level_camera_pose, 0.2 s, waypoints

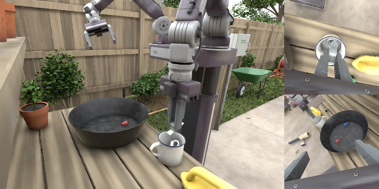R -201 40 850, 36 64 -68, -93 27 -24, 110. L 109 254 438, 0 100 0, 55 0 -83, 15. Camera 386, 1 34 94, 100 -3 0
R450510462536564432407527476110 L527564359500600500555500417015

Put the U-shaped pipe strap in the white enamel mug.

L526570359500600500555500417000
